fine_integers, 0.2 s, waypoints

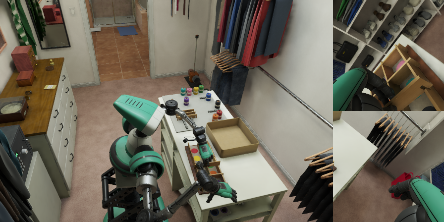R 377 -491 285, 0 0 -100, 100 0 0, 96, tips 15 -12 123, 21 106 124, 4 106 125, -13 107 122, -28 104 102. L 475 -119 84, 24 -8 -97, 9 99 -6, 0, tips 15 -39 124, 24 -54 125, 6 -54 125, -10 -43 56, -22 -42 51. Base. Camera -29 -1063 1293, 19 78 -60, 97 -24 0
37726,-49104,28454,-22213,-22210,-1,9600,1493,-1204,12306,2112,10565,12424,394,10633,12532,-1255,10669,12163,-2816,10436,10223,47452,-11909,8377,1191,28949,-978,37,1491,-3885,12427,2388,-5408,12512,647,-5437,12505,-1014,-4276,5585,-2213,-4192,5068,0,0,0

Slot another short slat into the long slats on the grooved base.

37760,-49108,28433,-22215,-22209,7,9600,1492,-1200,12307,2112,10562,12425,393,10631,12533,-1256,10666,12164,-2816,10434,10224,47470,-11920,7439,1191,28958,-975,0,1610,-5287,11929,2170,-4764,12332,581,-4758,12161,-1061,-4227,5651,-2147,-4192,5145,-2,1,-1
